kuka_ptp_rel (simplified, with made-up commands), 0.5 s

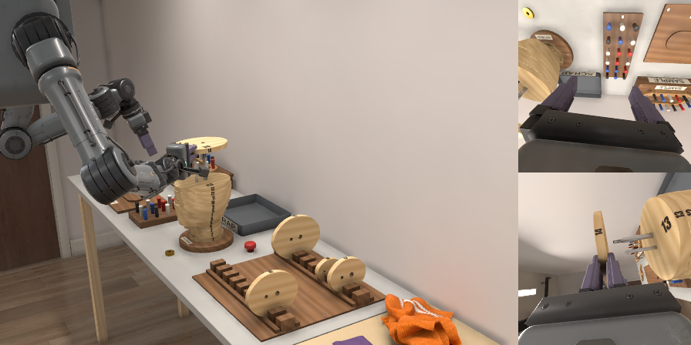R joints 18 42 -73 110 19 6 -58, 412 21 306, 58 82 0, -1 0 -100, 13. L joints -24 1 2 137 33 -94 -33, 336 300 259, 34 0 -94, 0 100 0, 94. Torso joints 610. Base. Camera 7 -1783 818, 30 90 -30, 94 -33 -4

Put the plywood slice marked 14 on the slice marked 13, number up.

R: PTP_REL {A1 -1.08, A2 -1.61, A3 -0.35, A4 -3.07, A5 1.16, A6 2.22, A7 -1.05}
R: GRIP(0.4)
